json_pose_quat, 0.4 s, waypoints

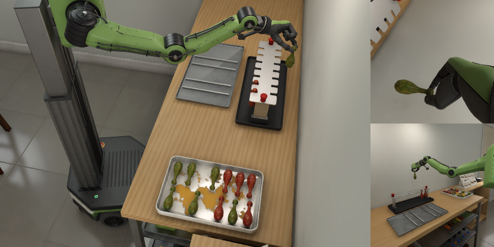R 840 -183 338, 62 -54 -57, 67 74 3, 6, tips 16 33 124, 16 61 125, 6 45 62, -10 43 56. Base. Camera 351 -1310 1200, 4 67 -74, 100 -8 -1
{"arm": {"position": [0.840, -0.183, 0.338], "rotation": [0.436, 0.328, 0.824, -0.153], "gripper": 0.006, "thumb": [0.016, 0.033, 0.124], "index": [0.016, 0.061, 0.125], "middle": [0.006, 0.045, 0.062], "ring": [-0.010, 0.043, 0.056]}, "base": [0.000, 0.000, 0.000]}

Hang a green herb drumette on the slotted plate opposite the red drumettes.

{"arm": {"position": [0.839, -0.181, 0.187], "gripper": 0.000, "thumb": [0.017, 0.044, 0.121], "index": [0.017, 0.050, 0.122], "ring": [-0.010, 0.044, 0.055]}, "base": [0.000, 0.000, 0.001]}
